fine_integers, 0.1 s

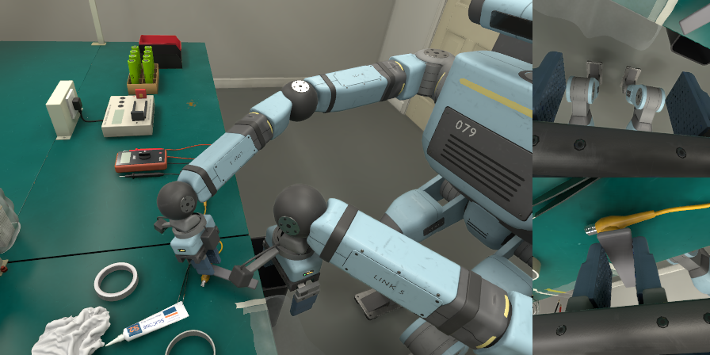R 783 -105 48, -24 29 -93, -71 -71 -4, 23. L 691 64 161, 0 0 -100, 0 -100 0, 94. Camera 909 344 670, -38 -68 -63, -90 44 7
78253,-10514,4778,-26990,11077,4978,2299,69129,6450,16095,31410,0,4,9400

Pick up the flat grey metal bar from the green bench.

78171,-10211,3777,-26973,11079,4978,0,69126,6463,16095,31410,5,5,9400
